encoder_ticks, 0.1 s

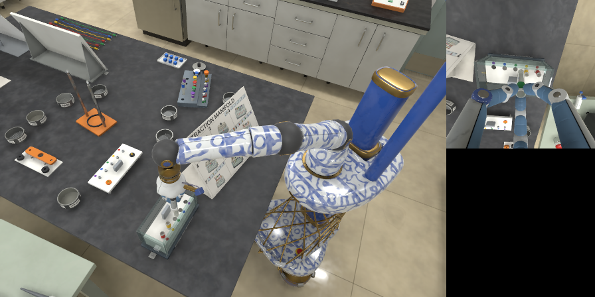R joints -6 56 -45 48 36 86 -32, 659 -113 1062, 1 0 -100, 99 12 1, 10, tips 0 -13 146, 11 7 146, -11 6 146. Torso joints 576. Base. Camera 815 350 1924, -37 -51 -78, -83 55 4
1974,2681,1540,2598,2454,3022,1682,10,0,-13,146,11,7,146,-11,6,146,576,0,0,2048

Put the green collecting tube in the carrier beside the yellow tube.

1986,2688,1538,2601,2459,3016,1702,0,2,-1,140,-6,-3,135,3,-1,138,576,0,0,2048
